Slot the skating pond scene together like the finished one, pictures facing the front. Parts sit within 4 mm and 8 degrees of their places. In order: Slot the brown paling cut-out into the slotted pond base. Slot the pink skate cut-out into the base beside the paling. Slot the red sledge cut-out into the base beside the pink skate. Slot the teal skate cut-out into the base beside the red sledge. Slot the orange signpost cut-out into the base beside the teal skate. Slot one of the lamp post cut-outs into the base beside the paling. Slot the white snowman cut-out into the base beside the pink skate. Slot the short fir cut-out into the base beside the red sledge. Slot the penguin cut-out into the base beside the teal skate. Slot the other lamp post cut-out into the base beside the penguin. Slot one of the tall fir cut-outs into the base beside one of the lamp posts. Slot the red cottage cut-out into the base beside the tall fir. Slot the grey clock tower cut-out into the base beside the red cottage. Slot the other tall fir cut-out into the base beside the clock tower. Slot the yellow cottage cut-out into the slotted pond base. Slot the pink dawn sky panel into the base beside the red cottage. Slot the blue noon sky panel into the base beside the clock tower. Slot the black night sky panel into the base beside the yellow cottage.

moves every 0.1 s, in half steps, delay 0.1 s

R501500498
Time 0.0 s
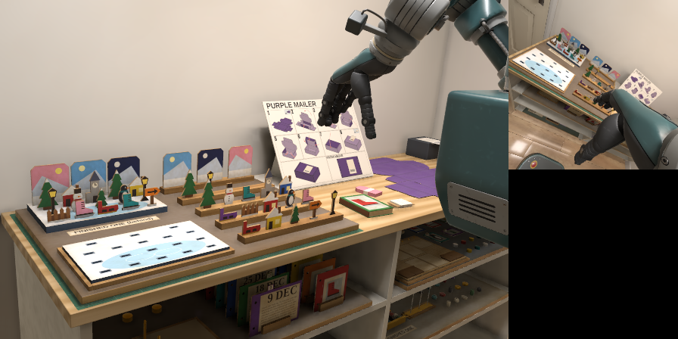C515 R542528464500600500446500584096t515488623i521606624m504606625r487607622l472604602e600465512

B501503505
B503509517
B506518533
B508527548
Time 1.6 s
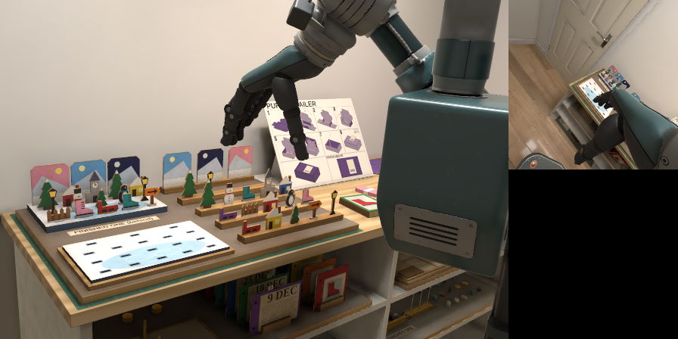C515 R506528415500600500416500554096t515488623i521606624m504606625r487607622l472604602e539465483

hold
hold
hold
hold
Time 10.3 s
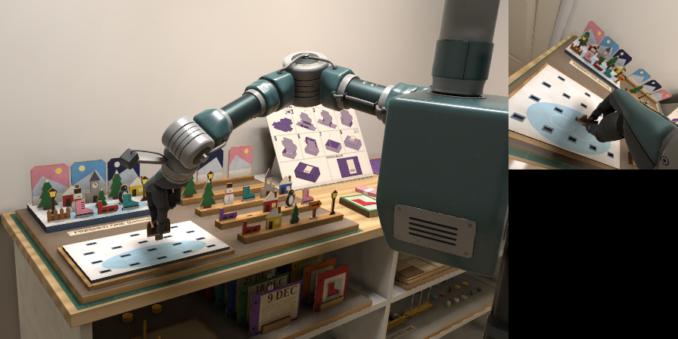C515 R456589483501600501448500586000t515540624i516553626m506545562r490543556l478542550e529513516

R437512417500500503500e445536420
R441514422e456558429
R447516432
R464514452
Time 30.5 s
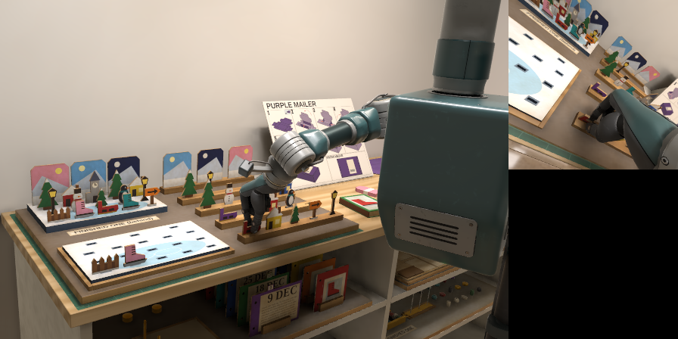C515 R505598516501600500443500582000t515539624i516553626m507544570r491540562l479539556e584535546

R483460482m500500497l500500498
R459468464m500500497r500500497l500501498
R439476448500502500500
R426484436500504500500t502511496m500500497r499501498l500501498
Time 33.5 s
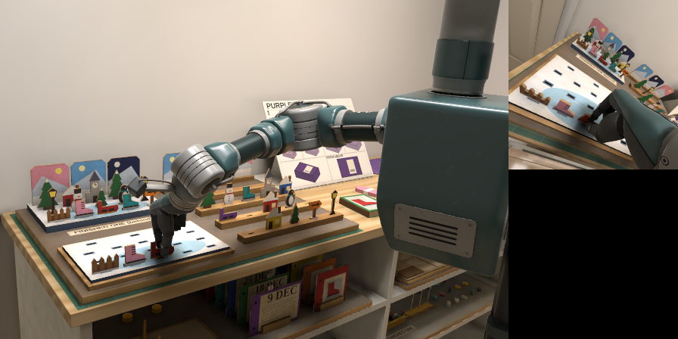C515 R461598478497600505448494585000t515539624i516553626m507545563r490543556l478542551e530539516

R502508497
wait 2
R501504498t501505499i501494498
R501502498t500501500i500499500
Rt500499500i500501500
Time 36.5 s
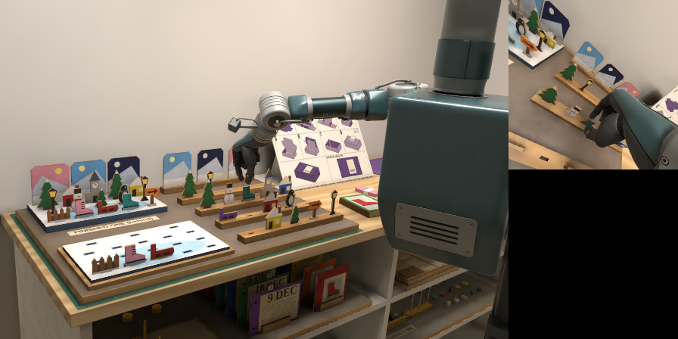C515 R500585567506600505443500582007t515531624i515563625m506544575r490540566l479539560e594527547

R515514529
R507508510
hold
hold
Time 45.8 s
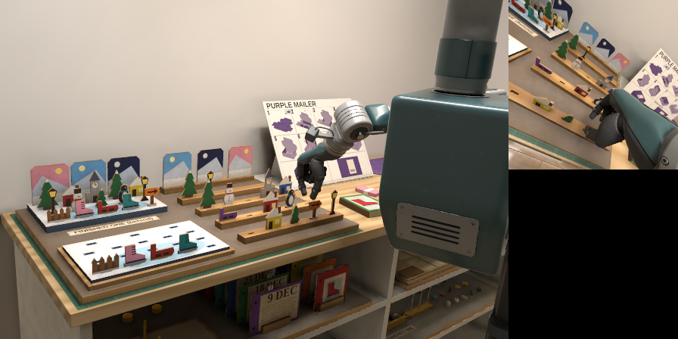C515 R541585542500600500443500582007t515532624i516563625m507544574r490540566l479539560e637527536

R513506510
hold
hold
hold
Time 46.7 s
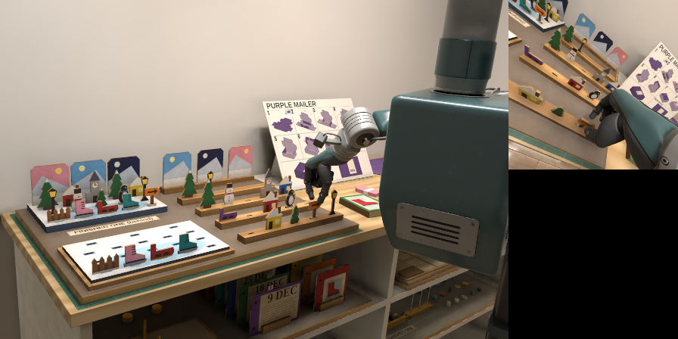C515 R545589546500600500443500582007t515532624i516563625m507544574r490540566l479539560e641527533

R500512497t500504500i500495500
R500508497t500506500i501493500
Ri501494500
R500502497t500505500i501494500
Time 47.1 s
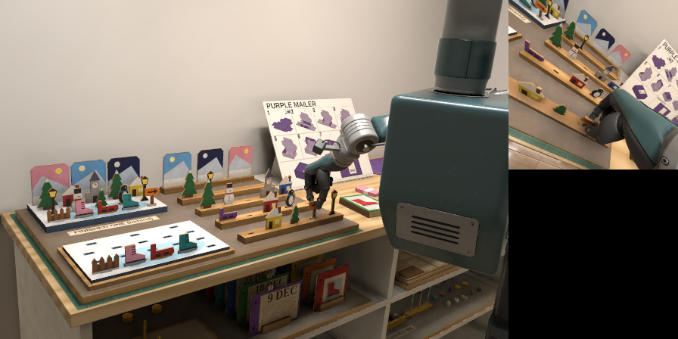C515 R545592546500600500443500582000t515536624i516558626m507544574r490540566l479539560e640527533

hold
R501502498t501505498i501494498
R501500498t501509497i501490496m500499497r500500498l500500498
R502496497t501512495i502487495m500500497r500500497
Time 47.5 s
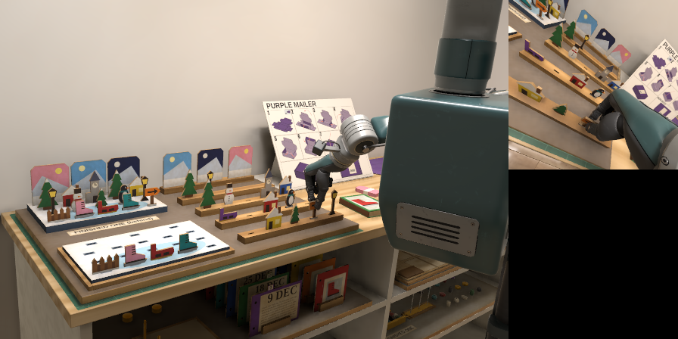C515 R545593546500600500443500582000t515539625i517554626m507544574r490540566l479539560e640527533

R501484496m500500497l501500497
R498466496t501512496m500500497r500500497
R492442491m500500497r500500497l501501497
R482424484t502512496m500500497r500500497
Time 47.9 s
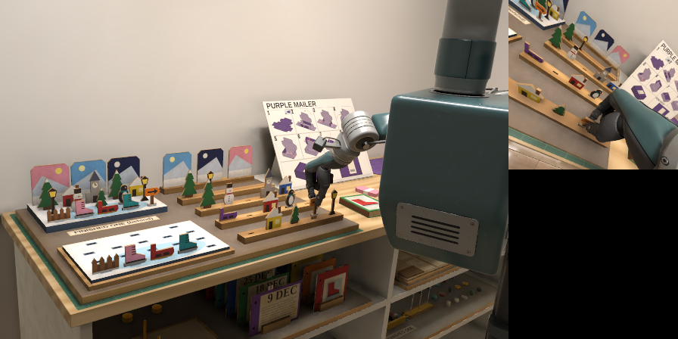C515 R545589546500600500443500582000t515540624i517553626m507544570r490540563l479539557e641527533

R464424468
R444436452m500500497r500500497l500500498
R429456441501502498500e406480544
R423474436e389472543
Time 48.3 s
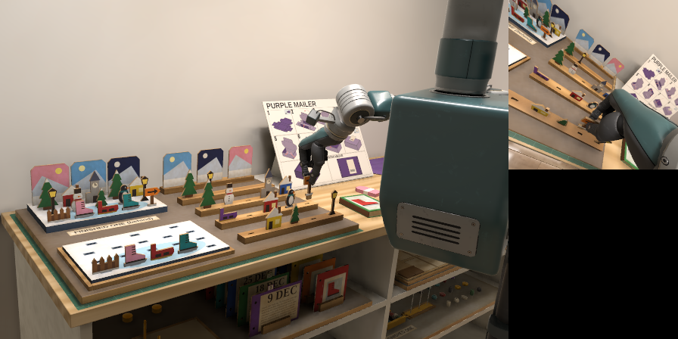C515 R537574539500600500443500582000t515540624i517553626m507544567r490540560l479540554e633525538

R421494432500504500500m500500497r500501498l500501498
R421510432
R423522433500502500500
R424528435500504500500m500501499r499501499l500501499
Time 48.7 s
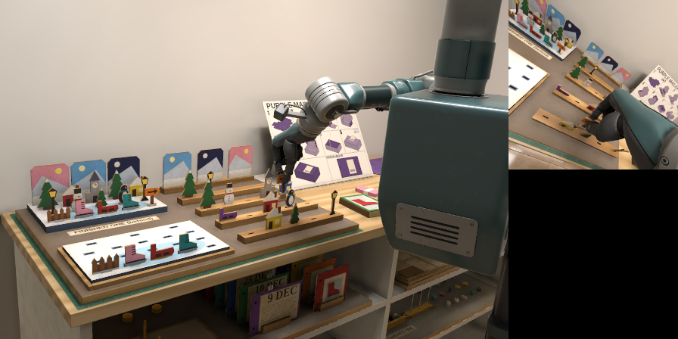C515 R520572526501600501445500584000t515540624i517553626m507544564r491541557l479541552e605520546

R425534433
R424538435e384508487
R426538436500502500500r500502500
R427536437
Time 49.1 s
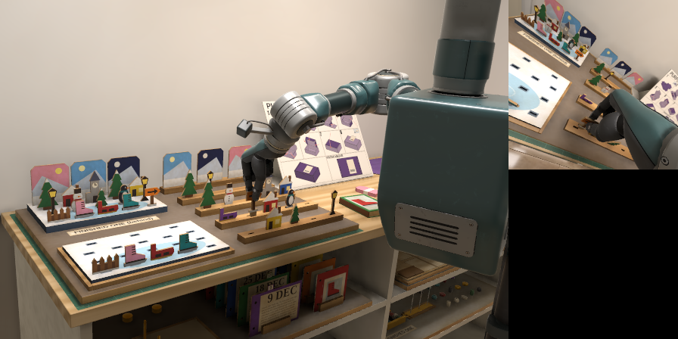C515 R503579512501600501447500585000t515540624i517553626m507545563r490541556l478542551e577521545

R430532439
R438526445
R455518460500500503500
R474510475
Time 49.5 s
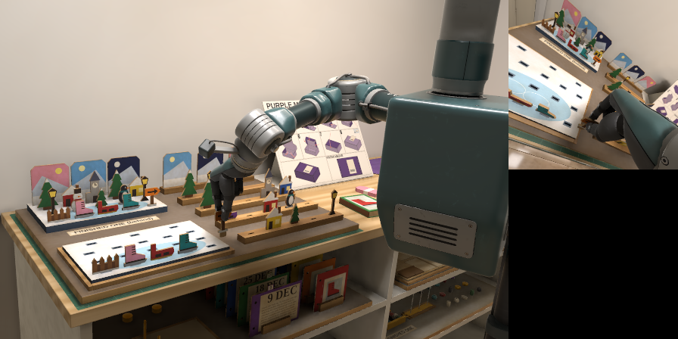C515 R487586499501600501448500585000t515540624i517553626m507545563r490543556l478542551e555525538

R490504487
R496500495
hold
hold
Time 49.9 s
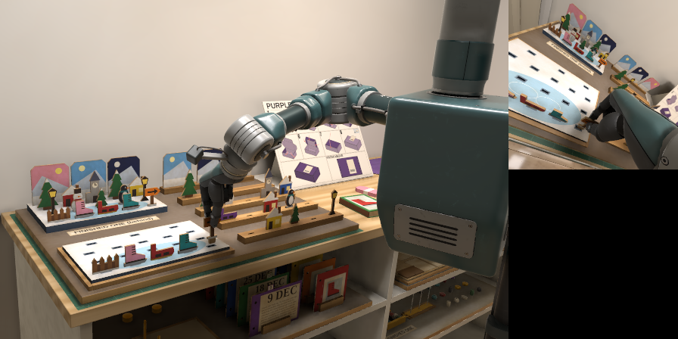C515 R483588496500600501448499585000t515540624i517553626m507545563r490543556l478542551e551526535

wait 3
R501500498
R500504497501504498500
R500510497
R500512497
R500510500
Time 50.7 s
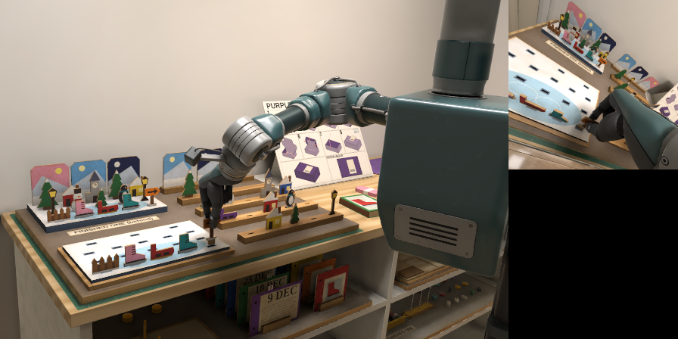C515 R483589496501600501449499586000t515540624i517553626m507545563r490543556l478542551e550527535

R500508497
R500506497
hold
R501502498
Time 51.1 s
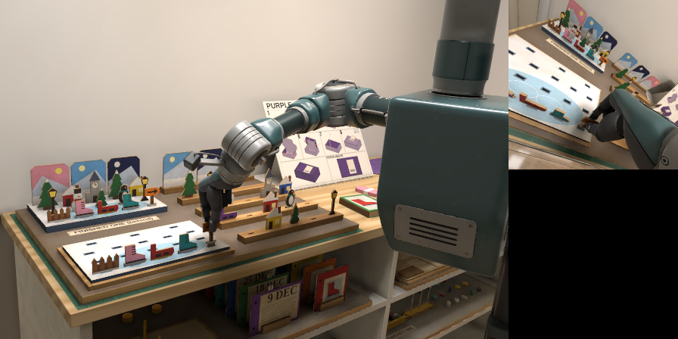C515 R483591496501600502449499586000t515540624i517553626m507545563r490543556l478542551e550528535

hold
hold
R501502496502500501500t503511496r500500499
R503506492506500505500
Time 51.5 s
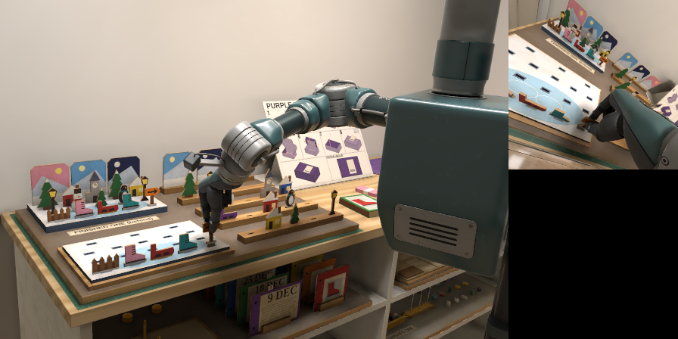C515 R483591496501600502449499586000t515540624i517553626m507545563r490543556l478542551e550528535

R504510491508500506500
R505510494506500505500
R504508495505500504500
hold
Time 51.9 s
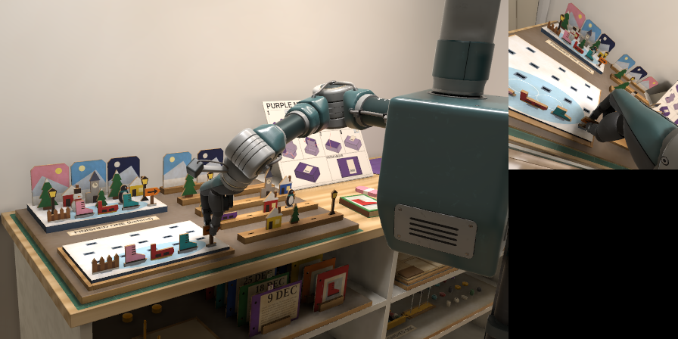C515 R484593495497600506449494586000t515540624i517553626m507545563r490543556l478542551e549529534

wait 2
R500502497t501506499i501493498
Rt500501500i500500501
R500500497t500499500i500501500
Rt500499500i500502500
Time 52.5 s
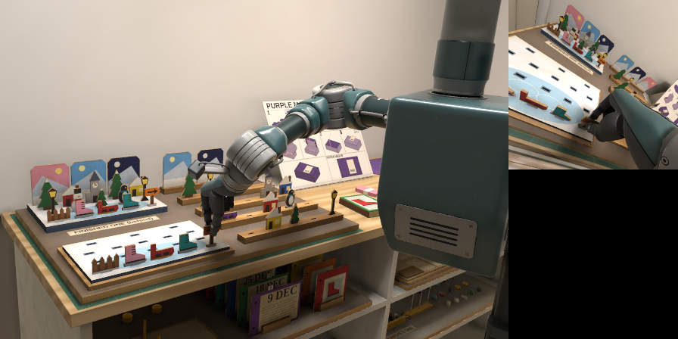C515 R484593495496600507449492586000t515539625i516554626m507545563r490543556l478542551e549529534

R500498497t501498499i500502499
R501494498t501497500i500503500
R501482498t500492500i499508500m500499504r500499504l500499503
R499470504t500494500i499507500
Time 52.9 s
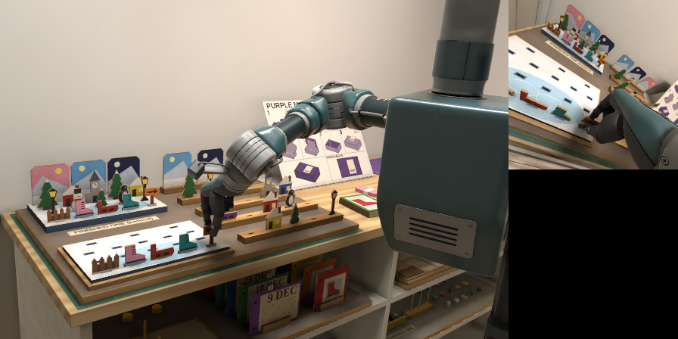C515 R484593495497600507449492586000t515537624i517557626m507545563r490543556l478542551e549529534

R498458529m500499508r500498507l501498506
R495450556t500499500i499501500m500500505l500499504
R492452580498498499500m500501504r500500503l500500503
R491462591m500500502r500500502l500500502
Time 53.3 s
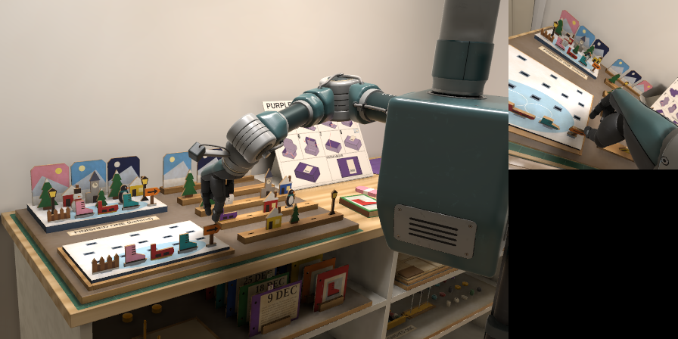C515 R483584502496600507449492586008t515531624i516563626m507544570r490541563l479540556e554524537

R492470597498498499500m499500502r500500502
R489476597498496499500m499500502
R490482598497496498500m500500502r500500502l500500501
R490488598497496498500
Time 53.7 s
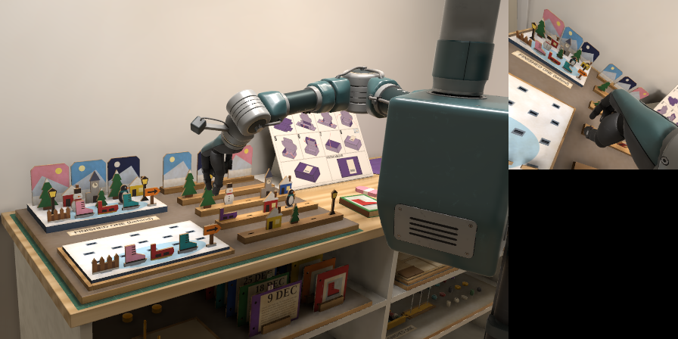C515 R481577523498600505447495585008t515531624i515563626m506544572r490541565l478540558e567520542

R489492600498496499500
R489496600498496499500m500500501l501500501
R491500601498496499500
R491504601
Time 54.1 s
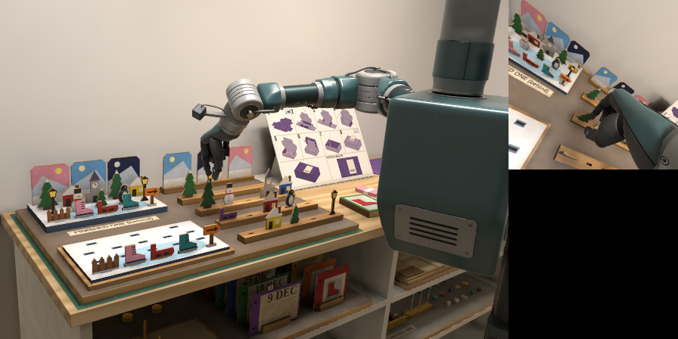C515 R479576546500600502445499583008t515531624i515563626m507544574r490541566l478540559e574520544

R489510600500498500500
R490514596
R492518590
R492518580
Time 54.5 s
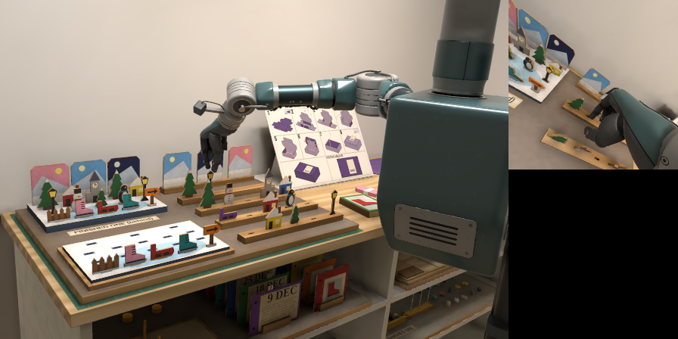C515 R476578568501600500443500582008t515531624i515563626m507544574r490541566l479540560e574522545

R494516554
R497512530
R499506512
hold
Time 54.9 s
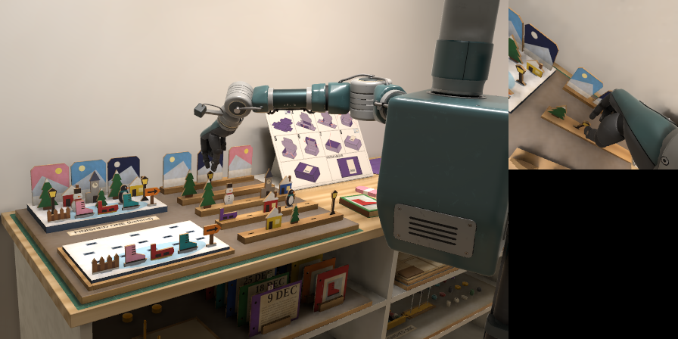C515 R475582582501600501443500582008t515531624i515563626m507544574r490541566l479540560e571525544

R501498496
hold
hold
R502510497499500502500e498500499
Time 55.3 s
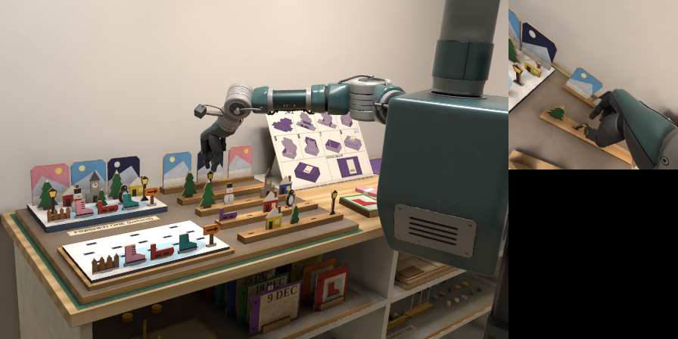C515 R475582582501600501443500582008t515531624i515563626m507544574r490541566l479540560e571525544

R502520497t500502500i501496500
R502522497t500505500i501493500
R501518496i501493500
R501512496t500504500i501493499
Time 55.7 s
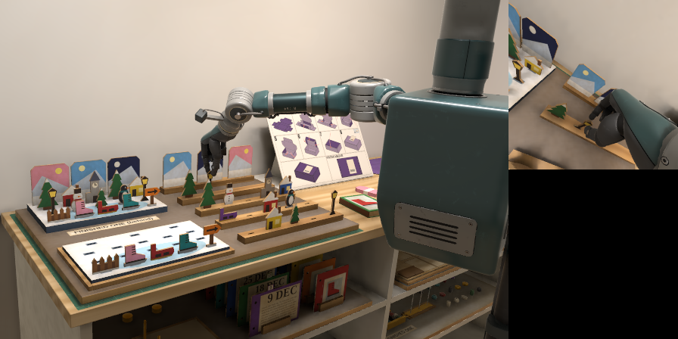C515 R475586582500600500443500582004t515533624i516560626m506544574r490541566l479540560e571526544

R501506496t500504500i501493499
R502504497t500504500
R501502498t500501500i500499500
R501502498t500505498i500496498m500500499r500500499l500500499
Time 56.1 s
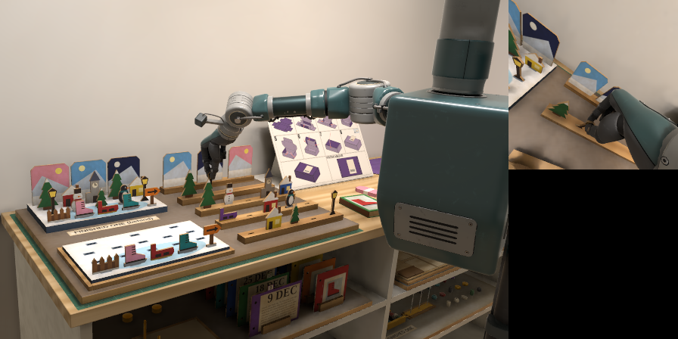C515 R475587582500600500443500582000t515537625i517553626m506544574r490541566l479540560e571527544

R500502497t501509496i501491496m500500497r500500497l500500497
Rt501511496i502489496
R501494496i502490496m500500497r500500497l501500497
R502480497m500500497r500500497
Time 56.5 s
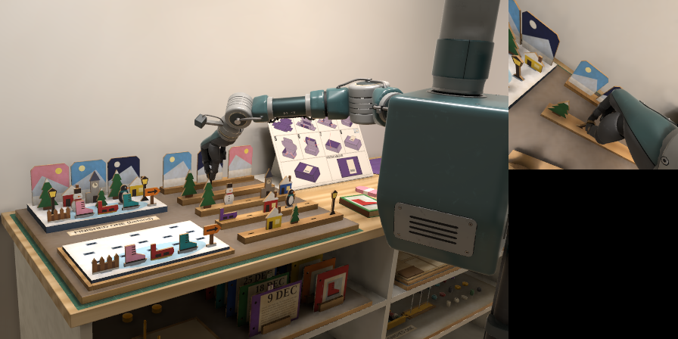C515 R475588582500600500443500582000t515538624i517552625m506544572r490541564l479540557e571527544

R501468496m500500497l500500498
R497462485m500500497r500500497l500500498
R490462470
R479468441m500500497r500500497l500501498
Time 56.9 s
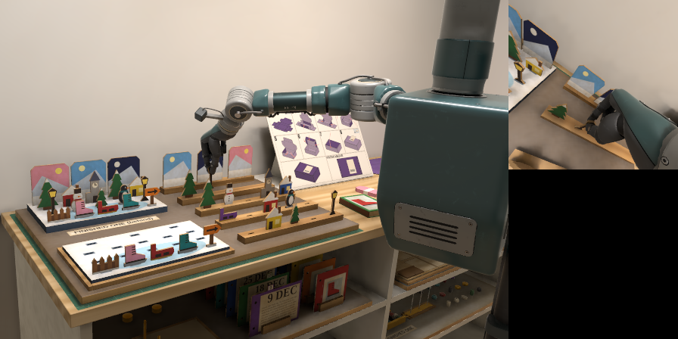C515 R475583581500600500443500582000t515538624i517552625m506544568r490540561l479540555e571525544

R469478416
R461484402t502510497m500500497r500501497l500501498
R461490400500502500500
R462494398m500501498
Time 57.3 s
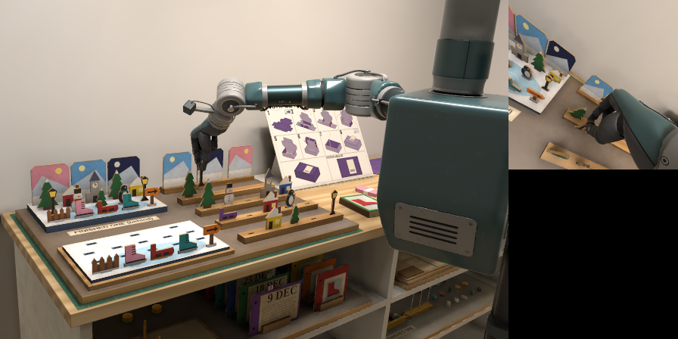C515 R469578565500600500443500582000t515538624i517552625m507544565r491541558l479541552e567522543

R462496398500502500500m500501498r499501499l500501499
R462498398
R462500398500502500500
R462502398
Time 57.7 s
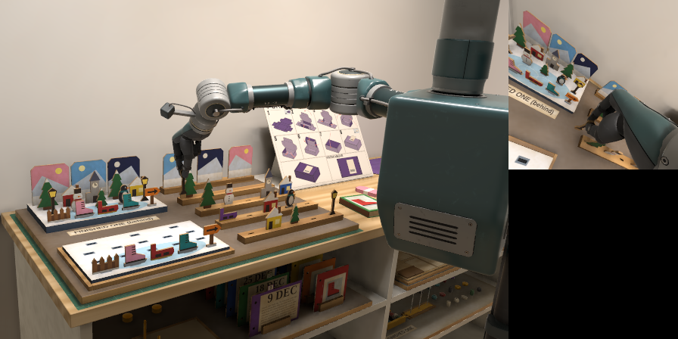C515 R460577543499600501445499583000t515538624i517552625m507545563r490542556l478542551e557521538

R462502398501502498500
R462502398501502498500
R461504400500502500500
R461506400500502500500
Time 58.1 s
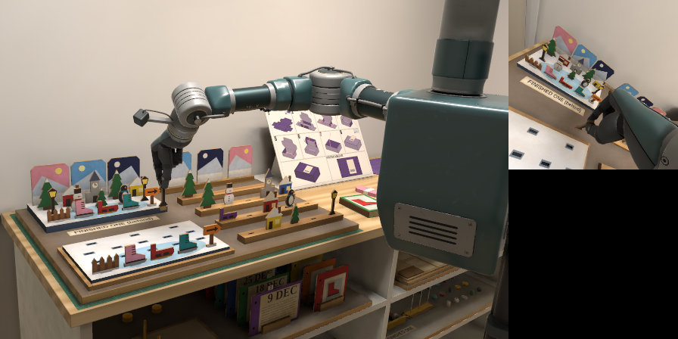C515 R451578521500600501446499584000t515538624i517552625m507545563r490542556l478542551e543521530

R462506398500502500500
R462506398500502500500
R461506400
R461508400
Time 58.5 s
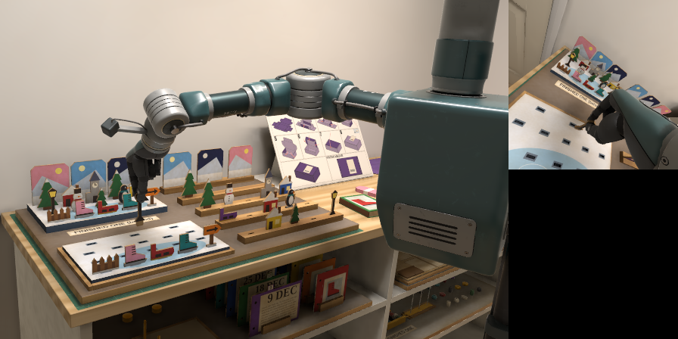C515 R443579500500600501447499585000t515538624i517552625m507545563r490542556l478542551e530522518

R462510401
R466512406e453522424
R469514416t503510497r500501500
R478512440
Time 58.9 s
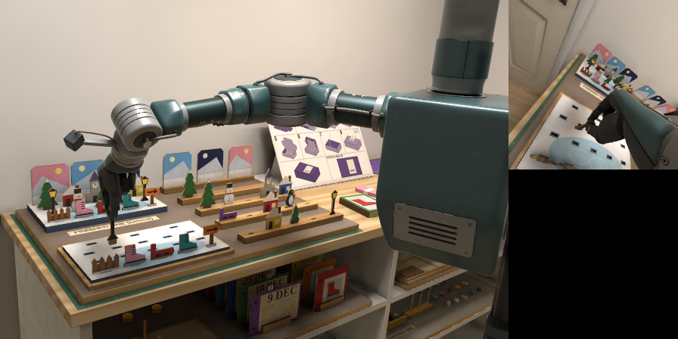C515 R434581478500600501447499585000t515538624i517552625m507545563r490542556l478542551e519525501

R488508463e484518465
R497504485e493516482
hold
R503498500
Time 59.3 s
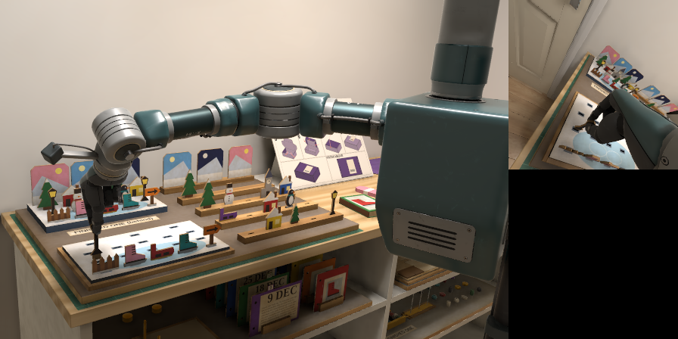C515 R431584469500600501447499585000t516538624i517552625m507545563r490543556l478542551e515528493

hold
hold
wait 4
R502500501
hold
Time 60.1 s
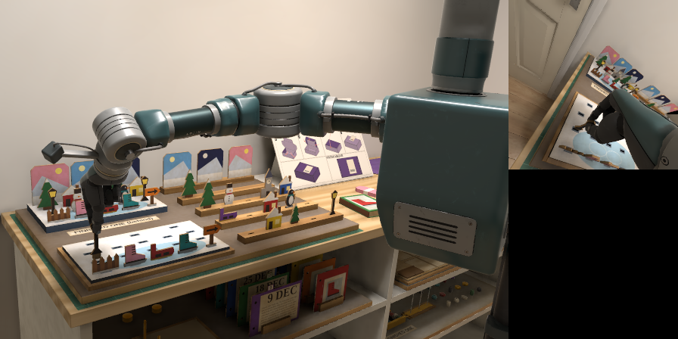C515 R431584469500600501447499585000t516538624i517552625m507545563r490543556l478542551e515528493

R503500500500502500500
hold
hold
hold
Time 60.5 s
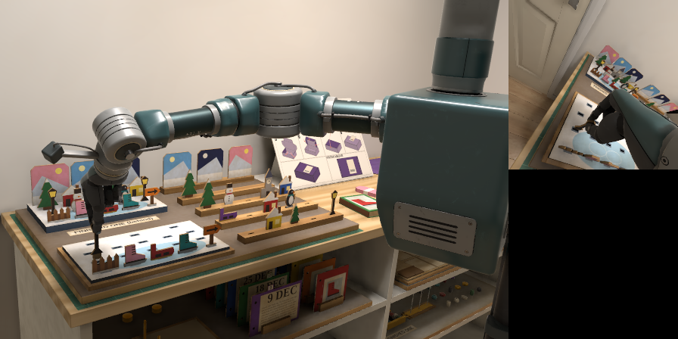C515 R431584469500600501448499585000t516538624i517552625m507545563r490543556l478542551e515528493

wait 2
R501500498
R504504498500502500500
R505508496
R504510498
R501510498
R501510498e501518498
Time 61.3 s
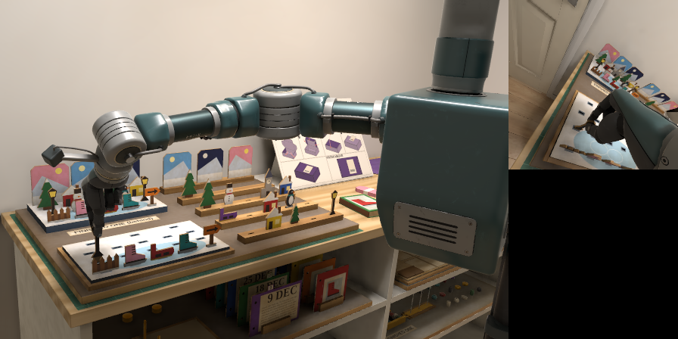C515 R431585469500600501449499586000t516538624i517552625m507545563r490543556l478542551e515529493

R503508500e502516501
Re502510501
hold
hold
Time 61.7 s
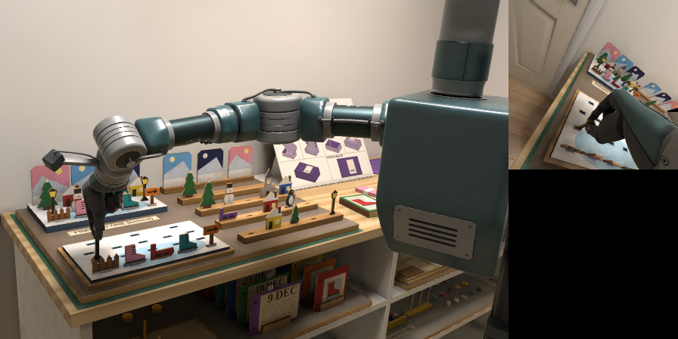C515 R431587469500600501449499586000t516538624i517552625m507545563r490543556l478542551e515531493

hold
R501502498500500503500
R502506497
R502510497502500501500
